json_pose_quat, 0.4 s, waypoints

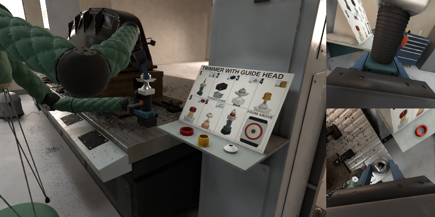R 656 -441 319, 29 -14 -95, -42 -91 0, 47. L 657 -455 128, -7 -100 0, -100 7 0, 64. Base. Camera 43 -1217 461, 65 69 -30, 73 -69 0
{"right": {"position": [0.656, -0.441, 0.319], "rotation": [0.037, 0.963, -0.213, 0.159], "gripper": 0.047}, "left": {"position": [0.657, -0.455, 0.128], "rotation": [0.516, 0.483, -0.518, 0.481], "gripper": 0.064}, "base": [0.000, 0.000, 0.000]}

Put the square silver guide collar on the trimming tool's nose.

{"right": {"position": [0.656, -0.441, 0.300], "rotation": [0.037, 0.963, -0.214, 0.161], "gripper": 0.037}, "left": {"position": [0.657, -0.455, 0.131], "rotation": [0.517, 0.483, -0.517, 0.482], "gripper": 0.054}}
